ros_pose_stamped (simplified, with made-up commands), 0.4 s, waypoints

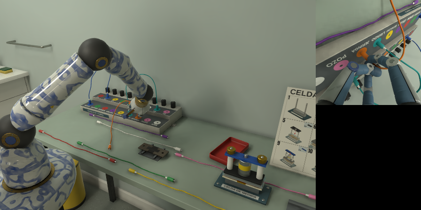R 631 -15 69, 47 56 -68, 44 52 73, 9, tips 0 22 118, 7 2 142, -7 3 141. Base. Camera -262 -752 626, 75 52 -41, 55 -83 -5
pose: {position: {x: 0.6305, y: -0.0154, z: 0.0694}, orientation: {x: 0.313, y: 0.862, z: 0.375, w: 0.138}}
gripper: {position: 0.0087}
thumb: {thumb_x: 0.0000, thumb_y: 0.0220, thumb_z: 0.1177}
index: {index_x: 0.0072, index_y: 0.0022, index_z: 0.1417}
middle: {middle_x: -0.0070, middle_y: 0.0029, middle_z: 0.1415}
base: {forward: 0.0000, left: 0.0000, turn_left: 0.000}

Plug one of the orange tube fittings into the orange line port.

pose: {position: {x: 0.6266, y: -0.0213, z: 0.0537}, orientation: {x: 0.314, y: 0.863, z: 0.372, w: 0.136}}
gripper: {position: 0.0096}
thumb: {thumb_x: 0.0000, thumb_y: 0.0219, thumb_z: 0.1179}
index: {index_x: -0.0078, index_y: -0.0041, index_z: 0.1319}
middle: {middle_x: 0.0074, middle_y: -0.0031, middle_z: 0.1321}
base: {forward: -0.0001, left: 0.0000, turn_left: 0.000}
